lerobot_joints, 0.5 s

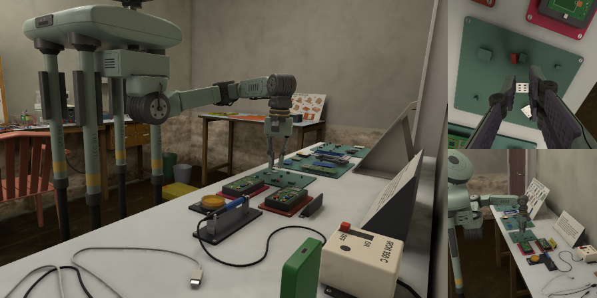R joints -86 98 82 116 80 94 41, 610 197 58, 0 1 -100, -95 -31 0, 16. Torso joints 605. Base. Camera 999 -647 289, -57 80 -21, 81 58 3
{"j1.pos": -85.7, "j2.pos": 97.9, "j3.pos": 81.6, "j4.pos": 116.3, "j5.pos": 79.5, "j6.pos": 94.4, "j7.pos": 40.7, "grip.pos": 14, "t1.pos": 604.8, "forward.pos": 0.0, "left.pos": 0.0, "turn_left.pos": 0.0}

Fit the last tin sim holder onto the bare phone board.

{"j1.pos": -82.8, "j2.pos": 95.3, "j3.pos": 78.7, "j4.pos": 124.8, "j5.pos": 79.4, "j6.pos": 96.5, "j7.pos": 79.1, "grip.pos": 11, "t1.pos": 604.7, "forward.pos": 0.0, "left.pos": 0.1, "turn_left.pos": 0.0}
